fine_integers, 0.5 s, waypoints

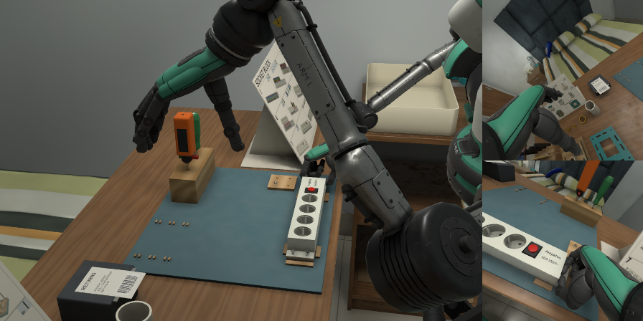R 380 -368 24, 1 28 -96, 100 0 1, 0, tips 17 35 106, 19 54 109, 7 43 69, -10 41 61, -21 40 55. L 497 299 462, 0 -1 -100, -100 0 0, 96, tips 15 12 123, 21 -106 124, 4 -106 125, -13 -107 122, -28 -104 102. Base. Camera 287 948 775, 20 -87 -45, -98 -20 -3
38048,-36767,2354,-20735,-20714,-3055,0,1731,3543,10636,1907,5429,10858,677,4322,6894,-1006,4100,6118,-2146,4014,5527,49654,29903,46192,22221,-22203,113,9600,1506,1198,12309,2108,-10568,12422,400,-10623,12529,-1252,-10687,12155,-2814,-10439,10220,0,0,0

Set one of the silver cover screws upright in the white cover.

37744,-36921,2549,-19923,-20075,-4862,16,1793,3654,10573,1958,5094,10695,673,4318,6948,-1018,4067,6187,-2110,4014,5517,49628,29899,46207,22223,-22205,113,9600,1506,1198,12309,2107,-10568,12422,400,-10623,12529,-1252,-10687,12155,-2814,-10439,10221,0,6,0
